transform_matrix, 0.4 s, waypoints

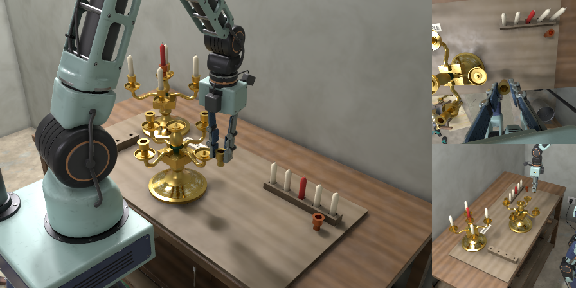R 415 33 1027, 0 1 -100, 20 -98 -1, 28. Base. Camera -275 -615 1613, 62 60 -51, 70 -71 1
matrix: 0.980 0.200 0.001 0.415 0.200 -0.980 0.012 0.033 0.004 -0.012 -1.000 1.027; gripper: 0.028
base: 0.000 0.000 0.000

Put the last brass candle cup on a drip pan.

matrix: 0.968 0.252 0.002 0.432 0.252 -0.967 0.030 0.102 0.009 -0.028 -1.000 1.046; gripper: 0.019
